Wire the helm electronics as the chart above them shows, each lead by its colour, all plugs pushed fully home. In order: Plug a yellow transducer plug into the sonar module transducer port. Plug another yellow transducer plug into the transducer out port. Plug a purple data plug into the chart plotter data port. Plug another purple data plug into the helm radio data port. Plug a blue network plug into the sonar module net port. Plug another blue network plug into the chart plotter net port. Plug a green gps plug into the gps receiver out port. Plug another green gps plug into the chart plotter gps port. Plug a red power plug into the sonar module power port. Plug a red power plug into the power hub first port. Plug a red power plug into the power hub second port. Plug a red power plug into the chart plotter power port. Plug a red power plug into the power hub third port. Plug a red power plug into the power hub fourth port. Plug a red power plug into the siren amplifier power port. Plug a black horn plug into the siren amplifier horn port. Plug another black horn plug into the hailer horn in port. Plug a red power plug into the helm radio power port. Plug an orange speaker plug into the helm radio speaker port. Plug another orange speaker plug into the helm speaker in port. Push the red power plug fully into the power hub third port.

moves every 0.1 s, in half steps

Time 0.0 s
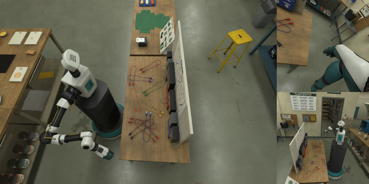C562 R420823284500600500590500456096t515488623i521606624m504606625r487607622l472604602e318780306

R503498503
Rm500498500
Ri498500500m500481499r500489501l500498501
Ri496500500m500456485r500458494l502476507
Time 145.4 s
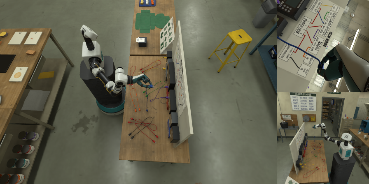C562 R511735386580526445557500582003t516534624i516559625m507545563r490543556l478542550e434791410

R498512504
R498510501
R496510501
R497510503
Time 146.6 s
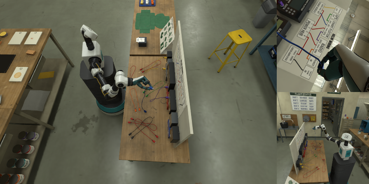C562 R511742386580526446556500583003t516534624i516559625m507545563r490543556l478542550e422795403

hold
hold
hold
R497496503
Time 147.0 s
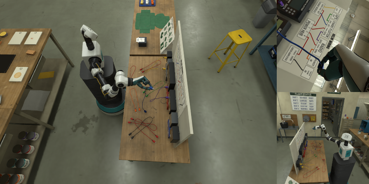C562 R511742386580526446556500583003t516534624i516559625m507545563r490543556l478542550e423795403

R496496501
hold
hold
hold
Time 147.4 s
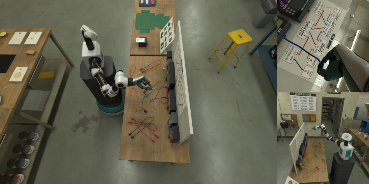C562 R511742386580526446556500583003t516534624i516559625m507545563r490543556l478542550e422795402

R493504542499496506500t504534483i507466481
R487512582497492512500
R481520617496490514500
R477524628496488514500
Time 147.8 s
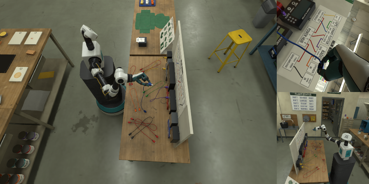C562 R509745399580530449553505585003t515534624i516559625m507545563r490543556l478542550e424797404

R475532632496488514500
R476536630497486512500
R478544626499486511500
R478550626499484511500
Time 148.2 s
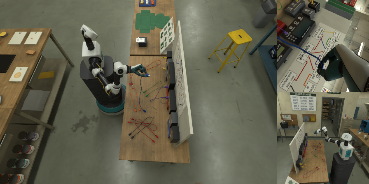C562 R505754425582535455544511589003t515534624i516559625m507545563r490543556l478542550e430803409

R481560620499484511500
R484566615500484510500
R488578610500482510500
R490584603503482510500
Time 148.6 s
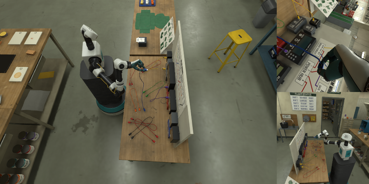C562 R502768448584541464533514593003t515534624i516559625m507545563r490543556l478542550e438815421

R494590597506482511500
R499594595506480511500
R504596592509480511500
R510598589509480511500
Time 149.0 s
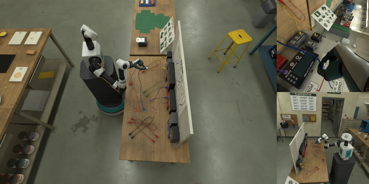C562 R502787467585548477520512597003t515534624i516559625m507545563r490543556l478542550e440833438

R518602586512480511500
R525602582512480511500
R533602576510482510500
R540602573508484509500
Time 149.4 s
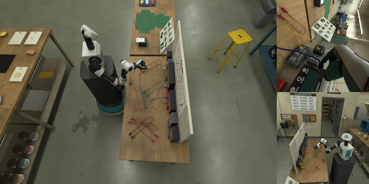C562 R507809484583555493506505600003t515534624i516559625m507545563r490543556l478542550e435849460

R550604565506488511500
R558606556505490509500
R565604543502494506500
R572606529499496506500
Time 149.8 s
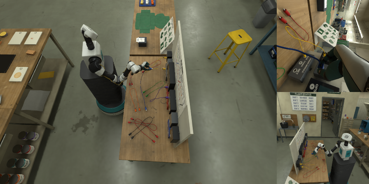C562 R518831495580561500498502600003t515534624i516559625m507545563r490543556l478542550e429855474

R577606516497498505500
R578606504494500505500
R577604494493502503500
R574600487494504502500
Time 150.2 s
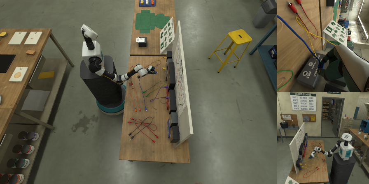C562 R532851497577564499497504600003t515534624i516559625m507545563r490543556l478542550e430854477

R556578483496504501500
R539554484496504501500
R520524489
hold
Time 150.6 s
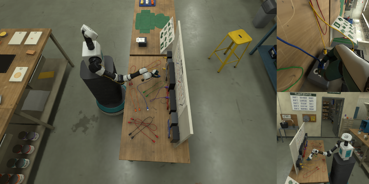C562 R543867494576565496499508600003t515534624i516559625m507545563r490543556l478542550e433852476

hold
hold
R498496501
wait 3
R498496501
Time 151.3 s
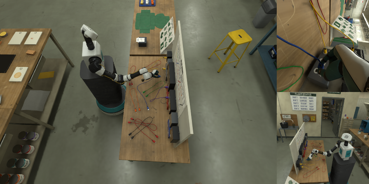C562 R543866494576565495500508600003t515534624i516559625m507545563r490543556l478542550e433852476

hold
hold
R516512510499500498500
R533528519
R547538524
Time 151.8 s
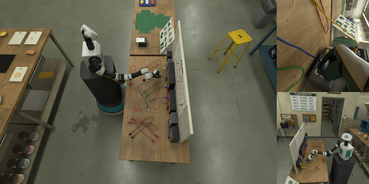C562 R548871496576565495500508600003t515534624i516559625m507545563r490543556l478542550e435850478

R546536519
R536524512
R522512505
hold
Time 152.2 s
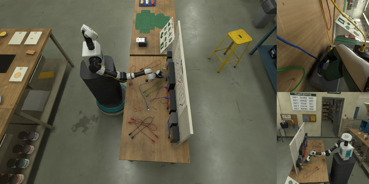C562 R555876498576565495500508600003t515534624i516559625m507545563r490543556l478542550e441844479

hold
R498496501
hold
hold
R498498501510500497500
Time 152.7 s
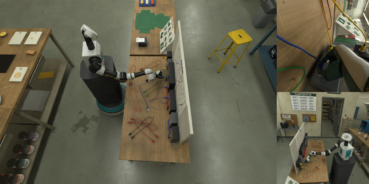C562 R555876498576564495500508600003t515534624i516559625m507545563r490543556l478542550e442844479

R500498500521502494500
R499500498523502494500
R499498498519502495500
hold
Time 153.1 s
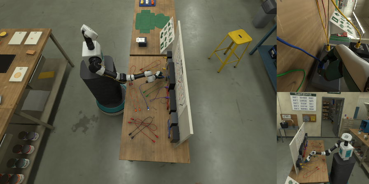C562 R555876497578562503501495600003t515534624i516559625m507545563r490543556l478542550e440845476

hold
hold
Rt506534484
hold
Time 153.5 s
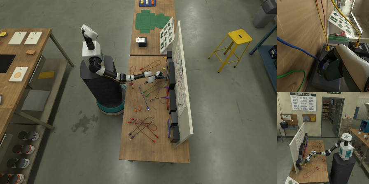C562 R555876498579562503501493600003t516533624i516559625m507545563r490543556l478542550e440846475

R498494504499502498500
R498494504499506498500
R501494504
R504496502
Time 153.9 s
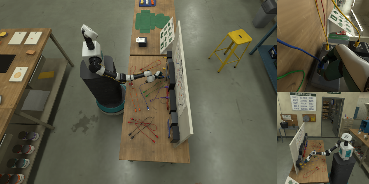C562 R556876498579561501504494600003t516533624i516559625m507545563r490543556l478542550e439846476

R506496501498500501500
R506496501
R506496501
R504496502
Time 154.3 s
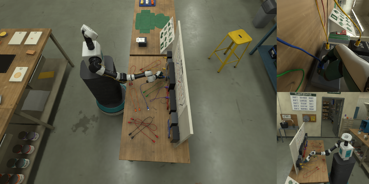C562 R557876498579562501504494600003t516533624i516558625m507545563r490543556l478542550e441844476

R504496502
R507496502
R508496501
R508496501
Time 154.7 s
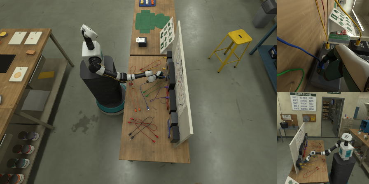C562 R558876498578562501503494600003t517533624i516558625m507545563r490543556l478542550e442843477

R498498501500500500500
R498496501t503534484
hold
hold
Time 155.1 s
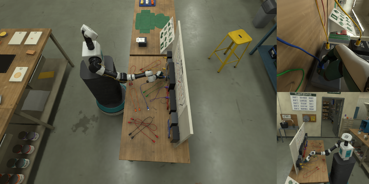C562 R558876498578562501504494600003t517533624i516559625m507545563r490543556l478542550e442843476

hold
hold
hold
R503494500491496502500
R506492498484492505500
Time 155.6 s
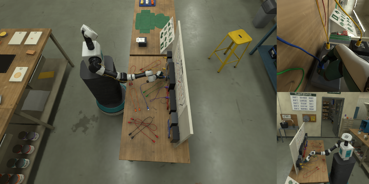C562 R558876498578563500502498600003t517533624i516559625m507545563r490543556l478542550e443843477

R509492498485492504500
R510494497t502534484
R510498497
R510494497
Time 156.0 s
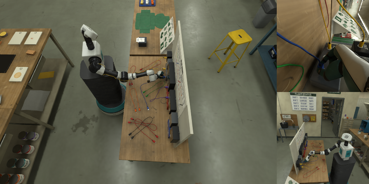C562 R559876497577564500499502600003t517534624i516559625m507545563r490543556l478542550e446839477

R512494496
R515494496
R515496496
R517494496
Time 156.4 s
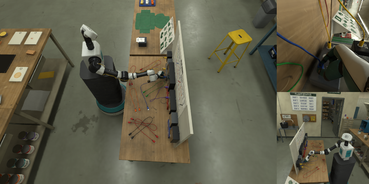C562 R560876497577564500499502600003t517534624i516559625m507545563r490543556l478542550e447837477

R516496495
R516494495
R518494493
R522494492t502534483
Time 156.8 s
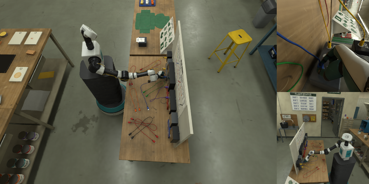C562 R561876497576565500499502600003t518534624i516559625m507545563r490543556l478542550e449835477

R524494491
R527494492
R503502503500500500500
hold
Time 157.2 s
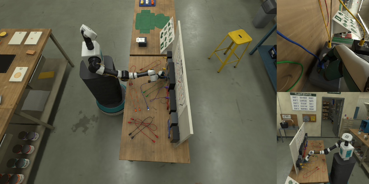C562 R561876497576565500498502600002t519535623i516560625m507545563r490543556l478542550e449834477

R503502503
hold
hold
hold
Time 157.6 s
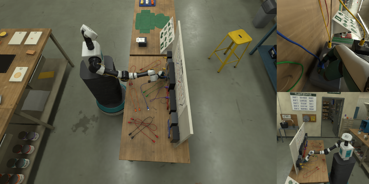C562 R561876497576565500498502600002t518535623i516560625m507545563r490543556l478542550e449835477

R500498503
hold
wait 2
R498496501
hold
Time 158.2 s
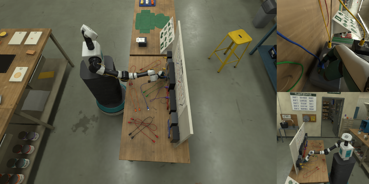C562 R561876497576565500499502600002t518535623i516560625m507545563r490543556l478542550e448836477

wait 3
Rt503533484i507466482
hold
R497496503
Rt502530486i506468484
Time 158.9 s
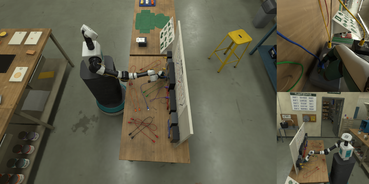C562 R561876497576565500498502600002t518535623i516560625m507545563r490543556l478542550e448836477

R500498503t501514495i503485495
R503500503t500499500i500501500
R504500502t500498500i499502500
Rt500496500i499504500
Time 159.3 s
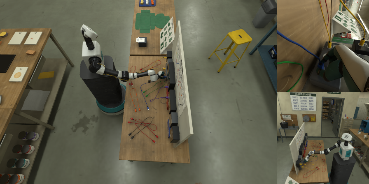C562 R561876497576565500498502600005t518533624i516562626m507545563r490543556l478542550e449836477

Rt498490500i499510499m500500502r500498502l500499501
Rt497489500m500499507r500497504l501498505
Rt497493501i500506500m499500506r500498506l500498504
Ri500501500m499500506l501498506
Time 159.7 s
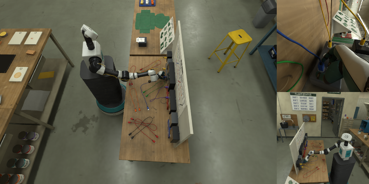C562 R562876497576565500498502600020t516522624i515571625m506544569r490540561l478540555e449835477

Rt499501500m499500506r500500502
Ri500499500m500500502r500500502l501500504
Rt500501500m500500502r500500502l500500502
Rm500500502r500500502
Rm500500502r500500502l500500501
R497494503m500500502r500500502
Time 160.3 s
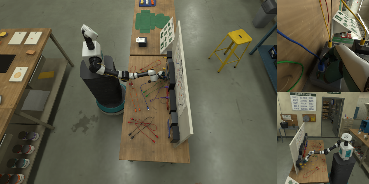C562 R562876497576565500498502600019t515523624i515571625m506543573r490540564l478539559e449835477

R490484503
R480470503
R468458495500504500500
R455454482501508502500
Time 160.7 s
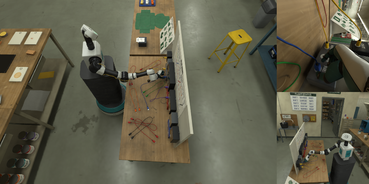C562 R559872497576565499499502600018t515523624i515571625m506543574r490540566l479539560e445840477

R439454456504518505500
R427458431506530508500
R420460410508540509500
R417462403509544511500
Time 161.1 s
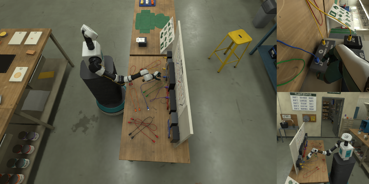C562 R545864484572569488518498598018t515524624i515571625m506543574r490540566l479539560e433852471

R420462400509546511500
R422466399507548512500
R423470395508552514500
R426474392508554514500
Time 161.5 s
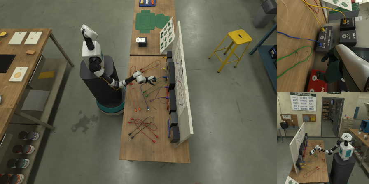C562 R529857463559575471549495587018t515524624i515571625m506543574r490540566l479539560e421858457

R434482389507554512500
R440494384507556512500
R449508382507558512500
R456520379507558512500
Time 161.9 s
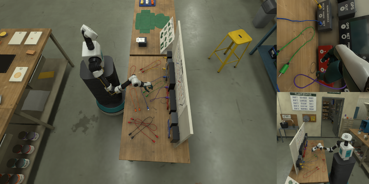C562 R516857439539582457578496563018t515524624i515571625m506543574r490540566l479539560e411856439

R466532378506558511500
R475540379508556509500
R481536400505546506500
R487528426504534505500
